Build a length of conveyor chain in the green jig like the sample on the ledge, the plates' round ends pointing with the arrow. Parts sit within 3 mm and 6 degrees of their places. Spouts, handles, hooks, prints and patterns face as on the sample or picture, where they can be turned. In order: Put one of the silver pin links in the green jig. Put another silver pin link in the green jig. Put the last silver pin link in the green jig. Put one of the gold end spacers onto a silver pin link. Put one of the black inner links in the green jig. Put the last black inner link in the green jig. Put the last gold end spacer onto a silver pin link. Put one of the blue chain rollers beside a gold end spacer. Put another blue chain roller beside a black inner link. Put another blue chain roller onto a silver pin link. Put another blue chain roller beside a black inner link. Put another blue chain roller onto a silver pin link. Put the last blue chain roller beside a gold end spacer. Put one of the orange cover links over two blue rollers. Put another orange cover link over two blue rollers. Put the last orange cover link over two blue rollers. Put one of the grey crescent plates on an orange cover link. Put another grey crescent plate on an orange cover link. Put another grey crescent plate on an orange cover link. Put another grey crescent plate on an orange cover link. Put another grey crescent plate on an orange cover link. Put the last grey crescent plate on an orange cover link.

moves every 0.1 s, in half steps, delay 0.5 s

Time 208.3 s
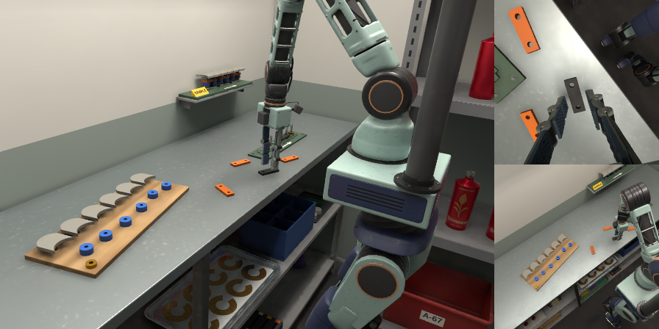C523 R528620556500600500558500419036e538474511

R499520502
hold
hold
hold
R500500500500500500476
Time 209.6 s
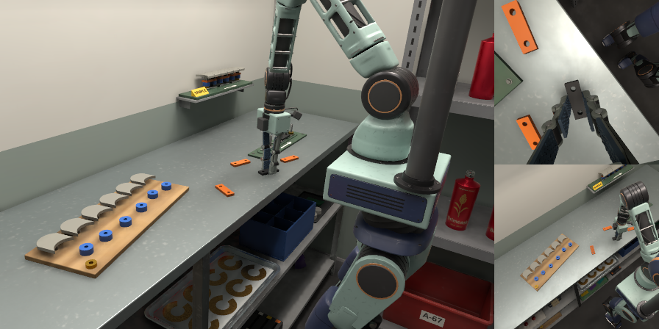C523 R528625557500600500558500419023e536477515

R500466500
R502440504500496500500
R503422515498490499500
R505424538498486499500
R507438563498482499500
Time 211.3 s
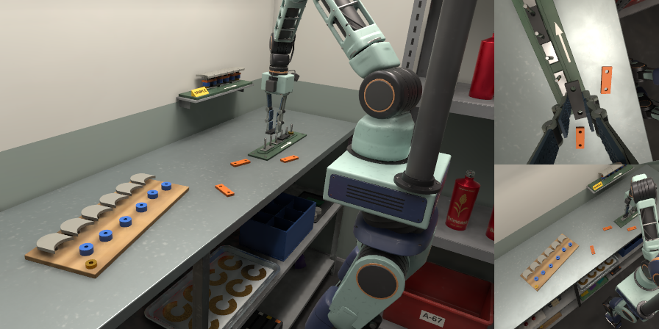C523 R532604601501600499583499444023e543481529

R500508500
hold
R500500500
hold
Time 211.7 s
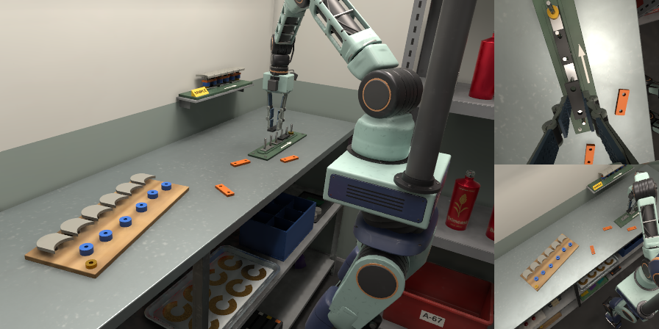C523 R534607615500600499586499450023e544490540

hold
R502502501
R502504501
R502508501
R500510500
R500510500
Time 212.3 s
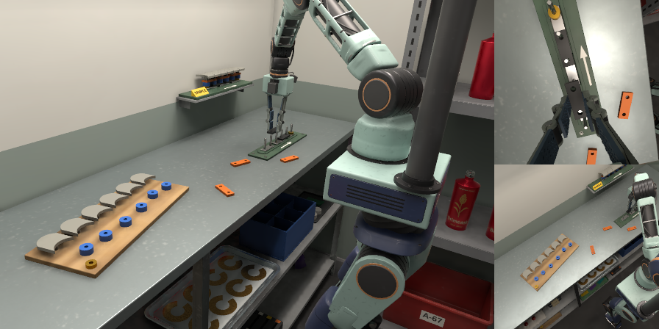C523 R534609615500600499586499449023e544492541

R500508500
hold
R500502500
hold
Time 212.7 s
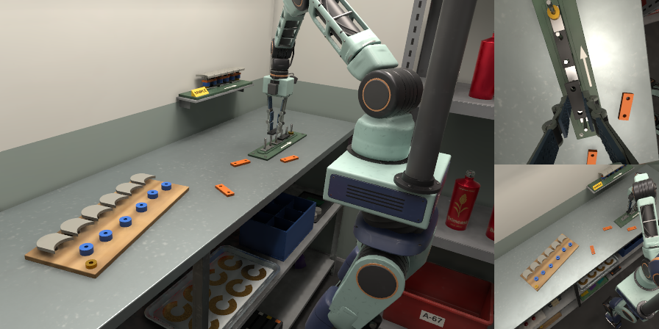C523 R534610615500600499586499449023e544492541

hold
R500510500
R500524500
R500534500
R500538500
R500530500
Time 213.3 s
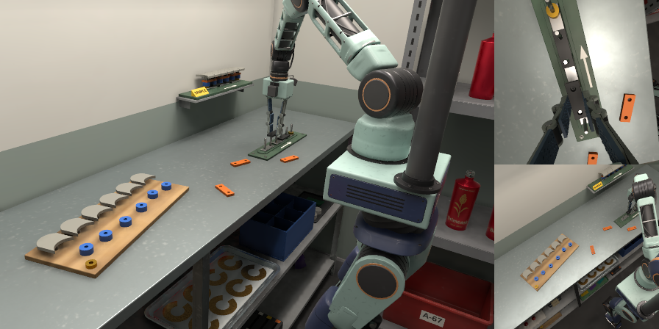C523 R534612615500600499586499449023e543493542

R500520500
R500510500
R500504500502500501510
R500500500500500500508
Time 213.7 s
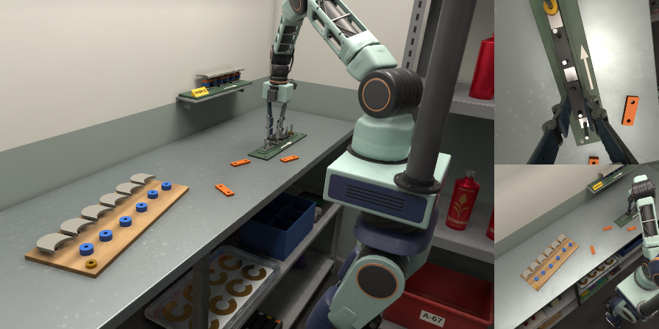C523 R534616615500600499586499449023e543495543

hold
hold
hold
hold
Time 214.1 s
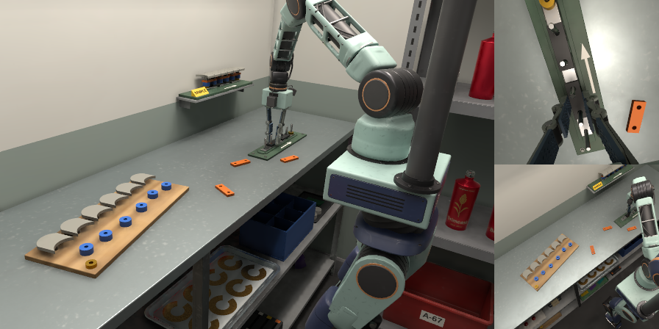C523 R534621615500600499586499449023e542498545

R500484500
R498466499
R495448491
R488444474
R469458446
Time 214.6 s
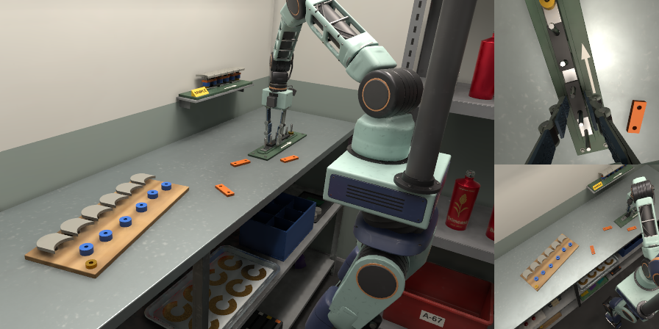C523 R534621615500600499586499449031e542498545

R454482418
R442496397
R438500386
R438500384
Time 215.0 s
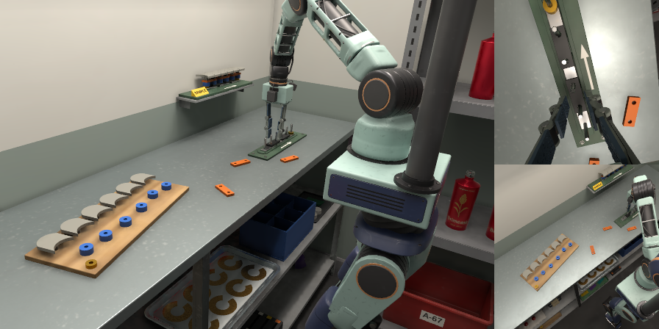C523 R534614614500600499586500449031e543494542

R437500382
R435500384
R437502385
R437502385
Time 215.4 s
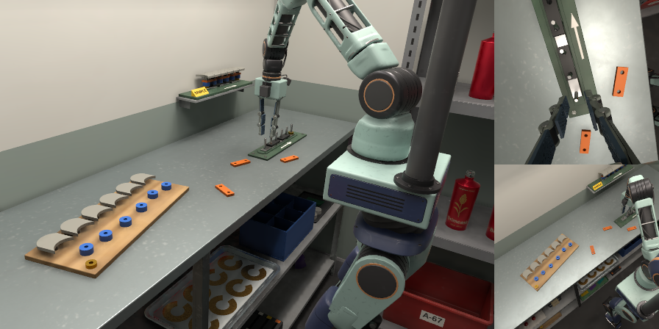C523 R525609598500600500586500449031e540484530

R437500385e482486428
R435500384
R437500385
R438500386
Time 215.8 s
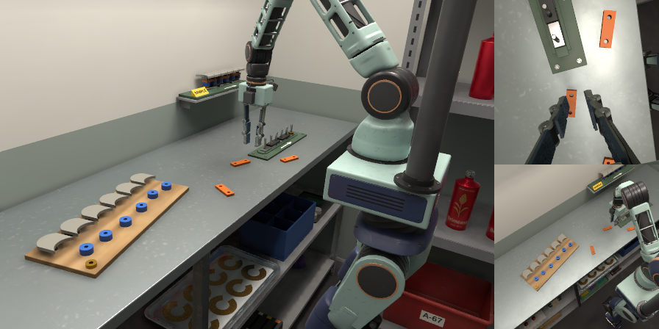C523 R512609572500600500586500449031e536477514

R438500384
R437500385
R437500385
R437500385
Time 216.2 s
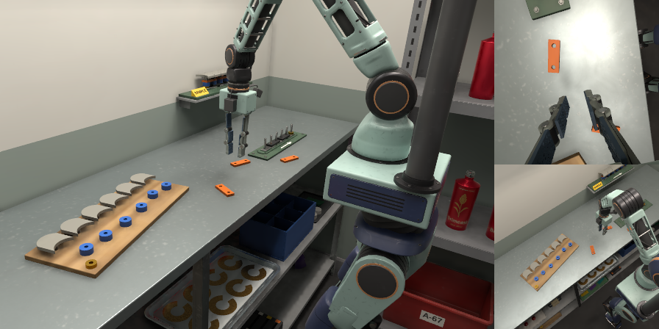C523 R498609547500600500586500449031e533474498

R437500385
R436500387
R436500387
R437500385
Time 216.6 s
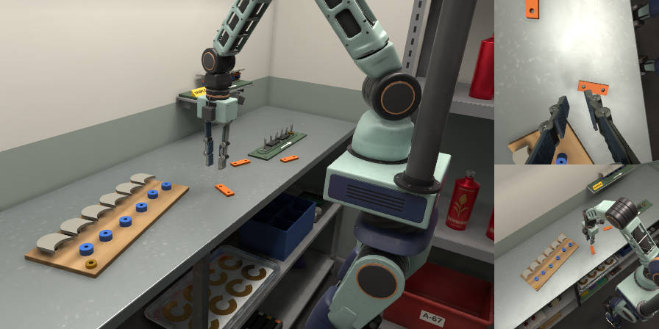C523 R484609521501600500586500449031e531473483

R437500385
R435500384
R435500384
R436500387
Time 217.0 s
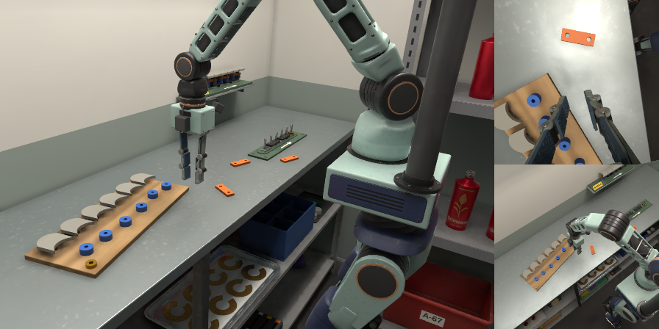C523 R469609493501600500586499449031e527477467

R434500385
R434500385
R436500387
R439500395
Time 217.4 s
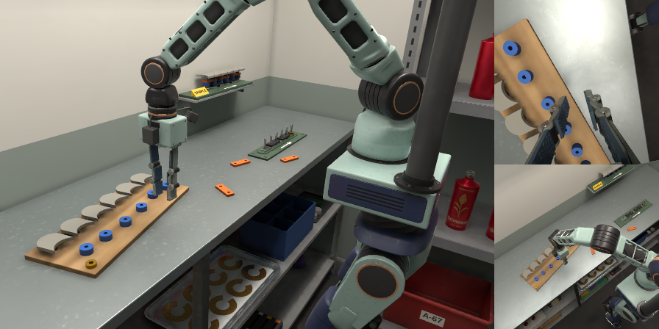C523 R457609470501600500586499449031e524483457

R446504406
R461520431
R475534458
R485530480
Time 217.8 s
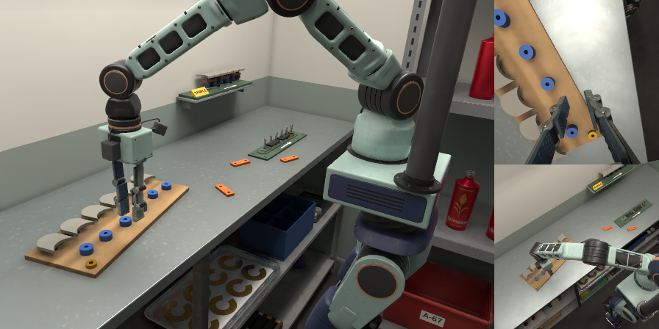C523 R444609445501600500586499449031e520494446

R492520494
R498510499
R502504501499502502500
hold
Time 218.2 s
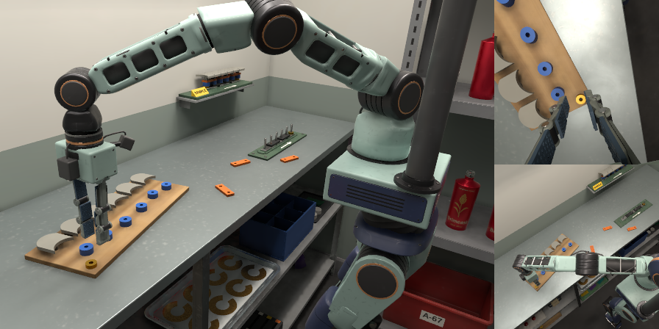C523 R433611424501600501586499450031e514509440

hold
R500508497
R501516496
R501522496
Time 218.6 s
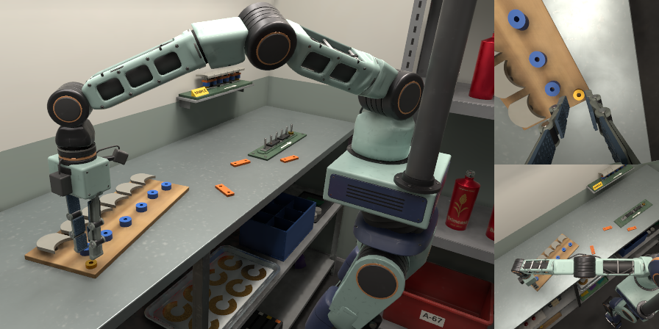C523 R431616422501600500586500449031e512514439

R503524497
R501520498
R500512500
hold
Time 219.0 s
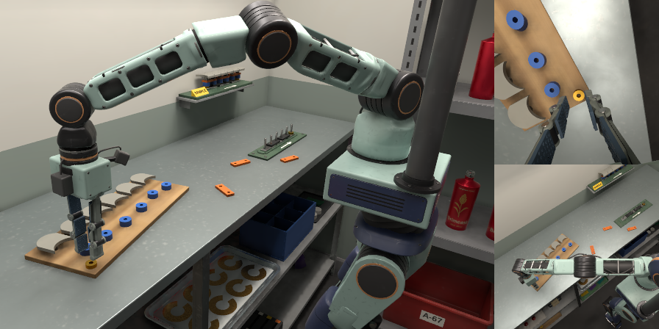C523 R432616422500600500586500449031e512514439

R500502500
R500500500500500500479
hold
R500500500
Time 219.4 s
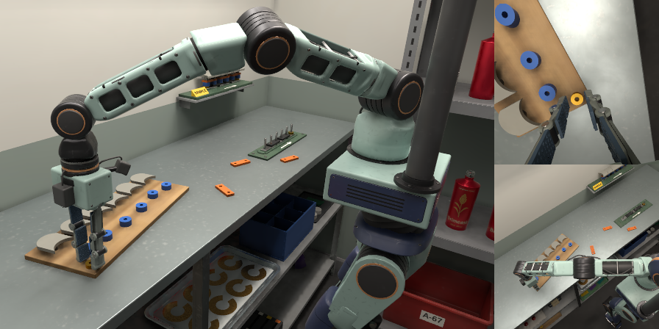C523 R432621421500600500586500449031e511516438

hold
hold
hold
hold
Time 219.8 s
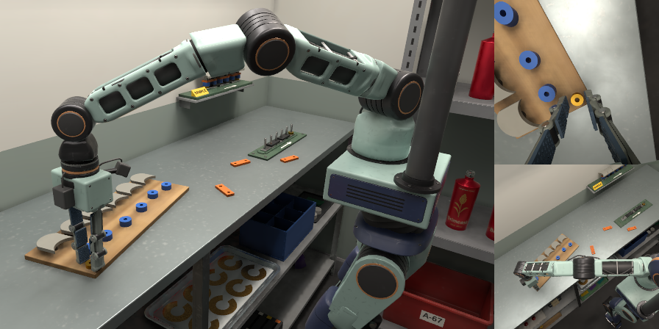C523 R432622421500600500586500449029e511517438

hold
R500484500
R502464501
R508436512
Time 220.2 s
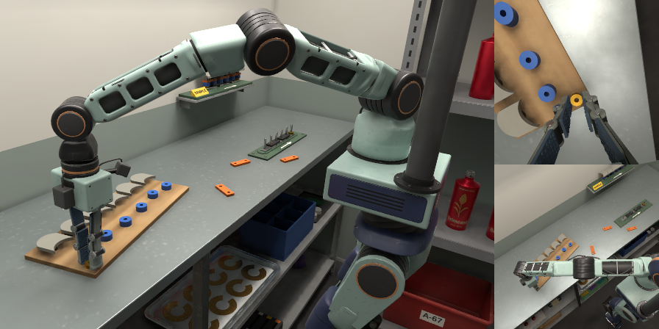C523 R432622421500600500586500449021e511517438

R517420530
R531430557
R546456582e536422519
R556480599e535428527
R560494610
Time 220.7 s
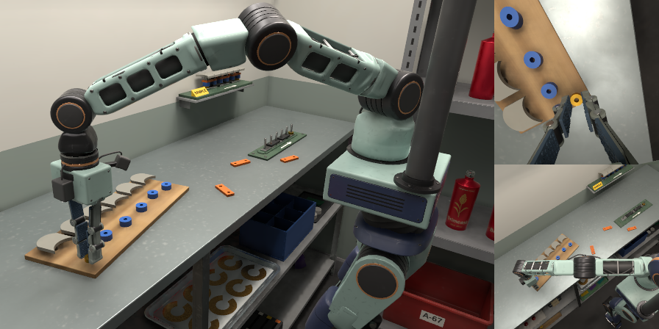C523 R433614422500600500586500449021e513511439

R563500615
R563502615
R564500613501498498500
R562500614
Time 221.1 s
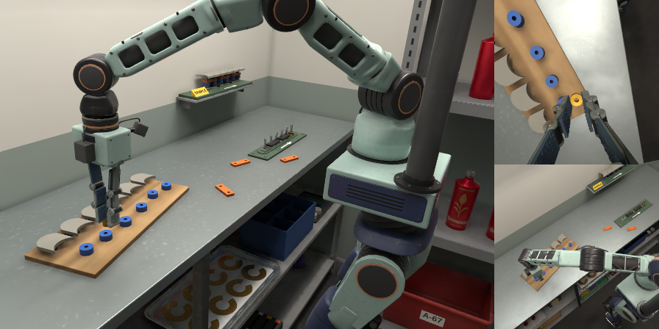C523 R440604435499600499586500449021e519498442

R560500615
R562500614
R562500614
R562500614
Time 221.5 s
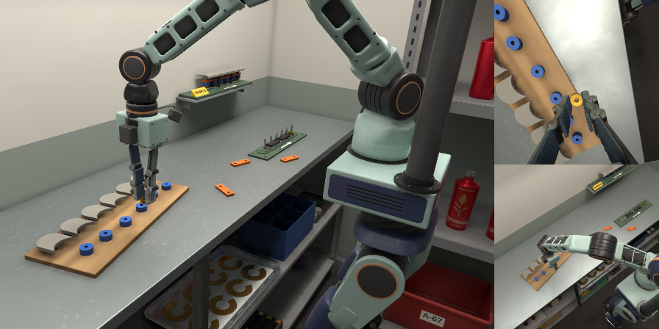C523 R453604460499600499586500449021e525484452

R560500612
R560500612
R561500611
R560500612
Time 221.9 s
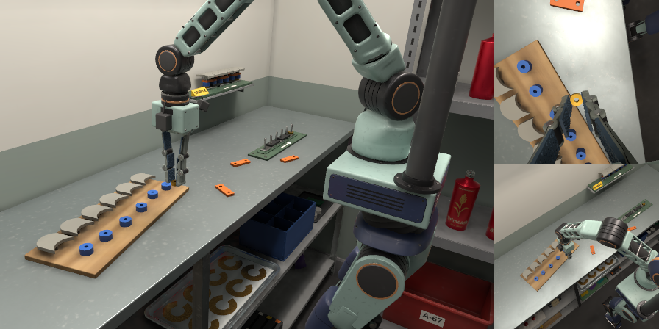C523 R466603486500600499586500449021e529476464

R560500612
R562500614
R562500614
R560500615
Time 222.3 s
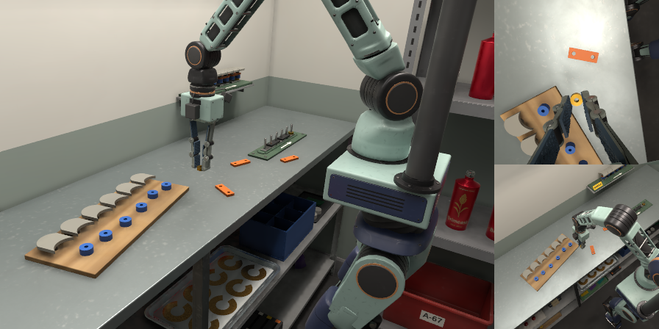C523 R479603511500600499586500449021e532472476

R559500614
R562500614
R562500614
R560500615
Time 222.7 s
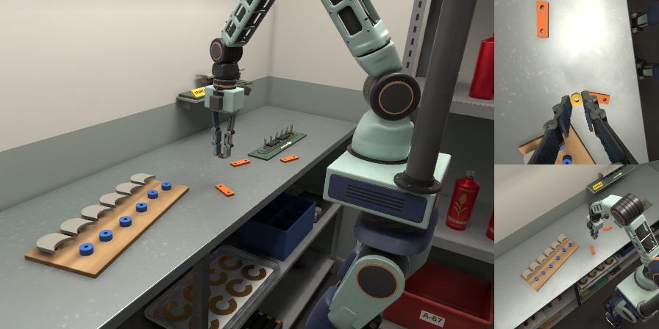C523 R492603536500600499586500449021e535471489

R560500615
R560500612
R558500605
R550502593
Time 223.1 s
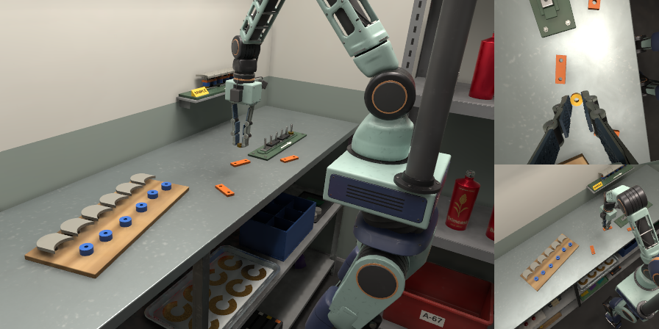C523 R505603561500600499586499449021e536473503

R538510570503500500500
R527520549
R512524526
R502520510
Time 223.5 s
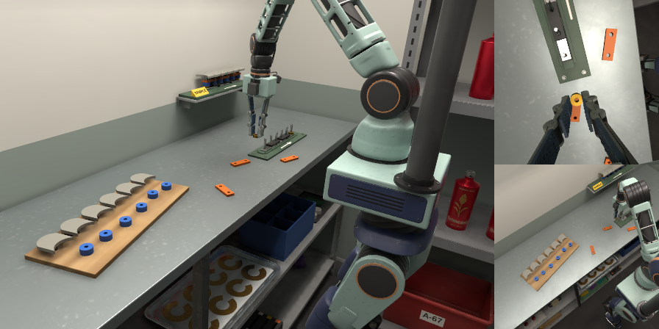C523 R519604589500600499586499449021e539480522

hold
hold
hold
hold
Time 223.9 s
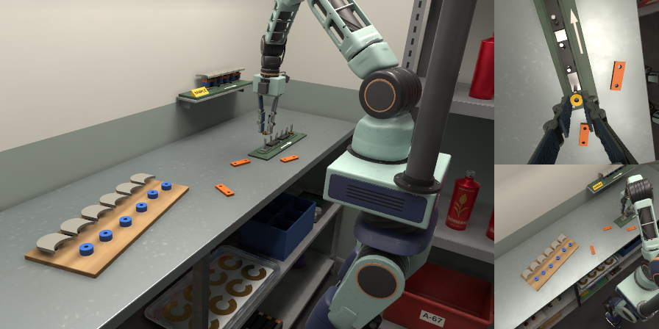C523 R525607600500600499586499449021e540484529

R501504498
R503506500
R503510500
R500510500
R500510500
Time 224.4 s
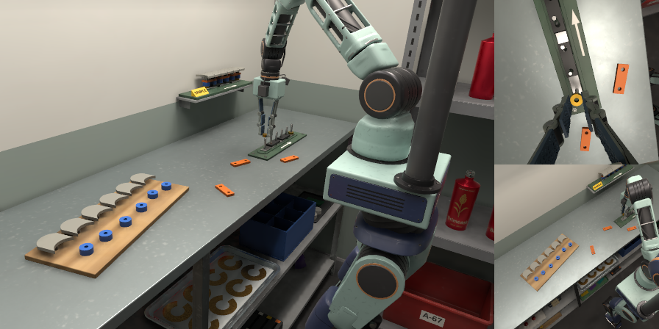C523 R525608600500600500586500449021e539485531

R500508500
hold
R500502500
hold
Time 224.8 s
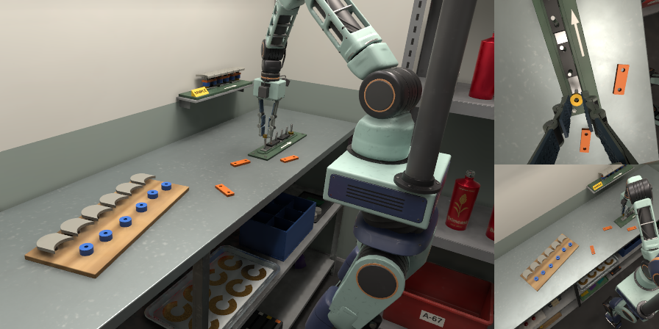C523 R526610600500600500586500449021e539486531

hold
R500512500
R500524500
R500534500
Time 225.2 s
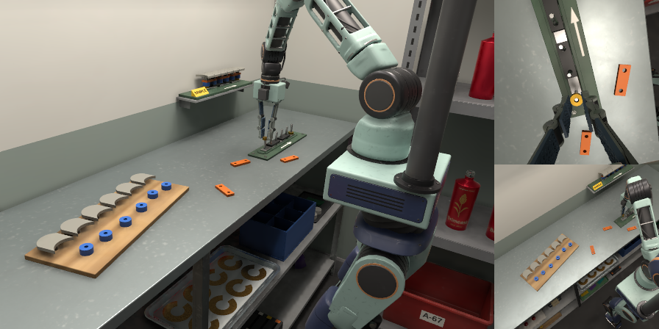C523 R526611600500600500586500449021e539487532

R500536500
R500530500
R500522500
hold
R500502500500500500510
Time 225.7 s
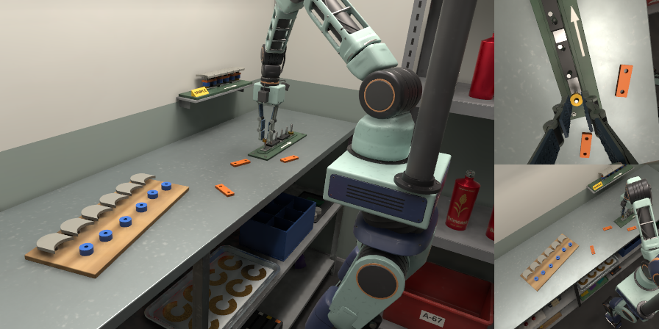C523 R526614600500600500586500449021e538488533

R500504500500500500509
hold
hold
hold
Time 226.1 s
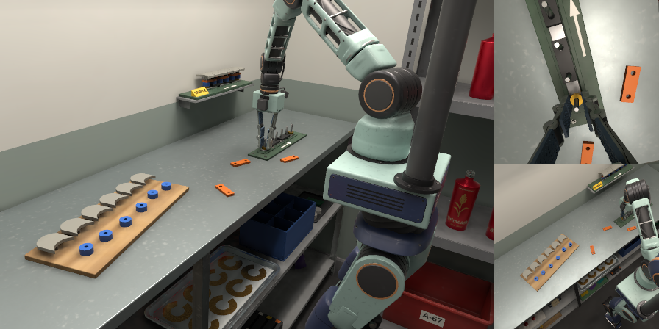C523 R526621600500600500586500449021e537492535

hold
R500484500
R498466499500500500508
R494448492
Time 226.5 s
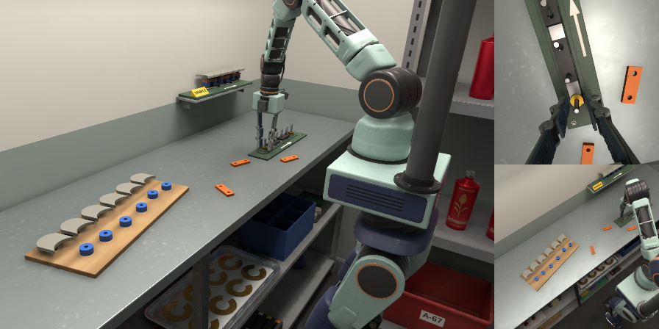C523 R526621600500600500586500449030e537492536

R484442482e495470462
R465458458e484472453
R443482431e478476448
R428496414
R419498407
